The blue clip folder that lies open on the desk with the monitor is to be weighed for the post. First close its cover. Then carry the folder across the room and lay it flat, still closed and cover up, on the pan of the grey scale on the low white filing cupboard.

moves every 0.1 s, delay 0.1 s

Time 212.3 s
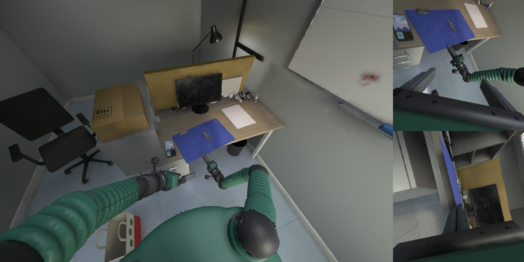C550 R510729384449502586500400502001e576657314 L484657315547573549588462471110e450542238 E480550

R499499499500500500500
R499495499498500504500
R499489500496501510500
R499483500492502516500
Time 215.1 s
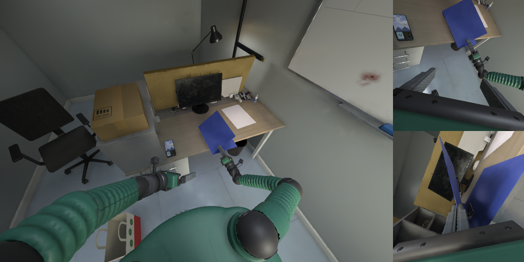C550 R543712392464500593555580521001e602650294 L484657315547573549588462471110e450542238 E480550

R511514503491500526500
R508514502491500523500
R506512501493501519500
R503509500495501515500
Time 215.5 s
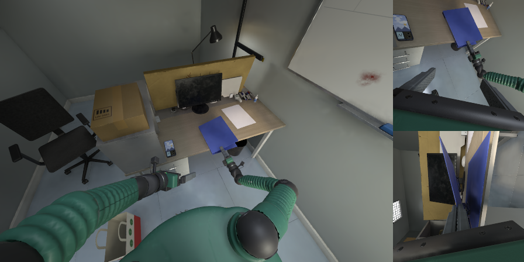C550 R547719393464500593523597509001e600655294 L483657315547573549588462471110e450542238 E480550

R502506500496501511500
R501505499497500508500
R501504499498500506500
R500502499498500505500
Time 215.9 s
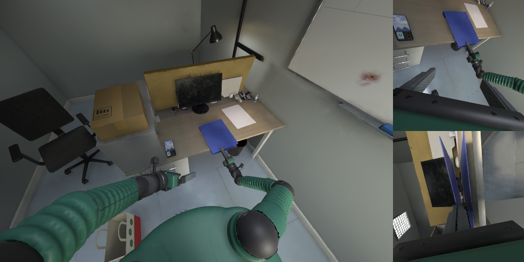C550 R548722393465499594507600503001e598658294 L484657315547573549588462471110e450542238 E480550

R500501499499500503500
R500501499499500503500
R500501499
R500500499499500502512
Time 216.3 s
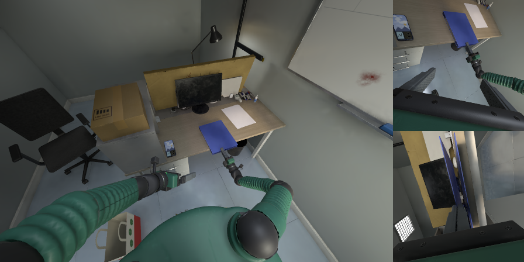C550 R548724394465500594501600501001e597659294 L484657315547573549588462471110e450542238 E480550

hold
hold
hold
R500498497
R502498492
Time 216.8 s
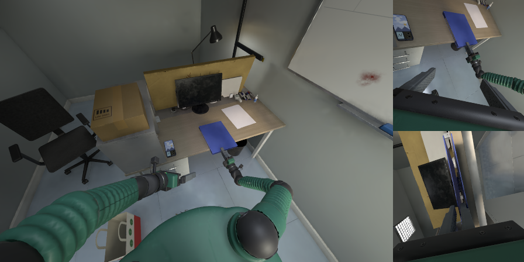C550 R548724394465500594500600500013e597659294 L484657315547573549588462471110e450542238 E480550

R505498484
R507498477
R509499479501500500511
R508502488
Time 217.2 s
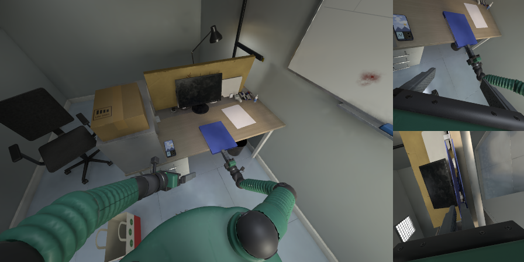C550 R550724388465500594500600500013e600658290 L484657315548573549588462471110e450542238 E480550

R506505496500500500519
R505505501
R503503501
R501500500
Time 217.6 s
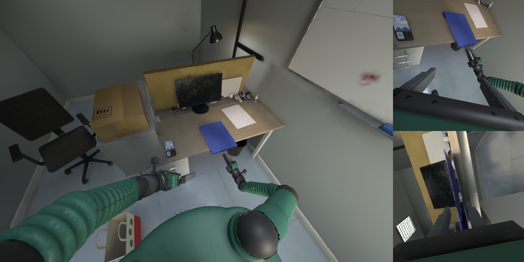C550 R554727385465500594500600500039e600659289 L484657315548573549588462471110e450542238 E480550

hold
hold
R498498504
R495498510500500500497
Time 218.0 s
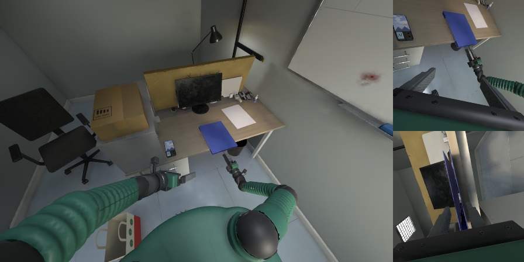C550 R554727386465500594500600500039e600659289 L483657315547573549588462471110e450542238 E480550

R492498516
R491498520500499500500
R490498522
R491498521
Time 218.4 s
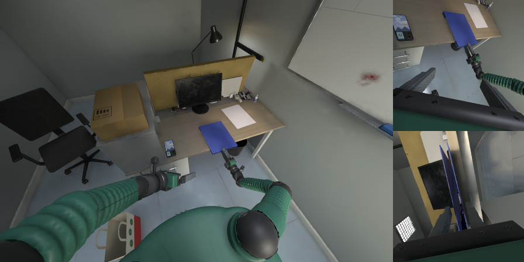C550 R551727393464500593499600500036e596660293 L483657315547573549588462471110e450542238 E480550

R492498517
R494497512
R497497505
R499498501
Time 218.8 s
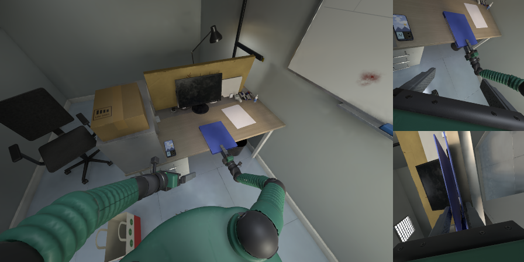C550 R548727400464500593499600500036e592661298 L484657315547573549588462471110e450542238 E480550

hold
R500498499501500500464
hold
hold
hold
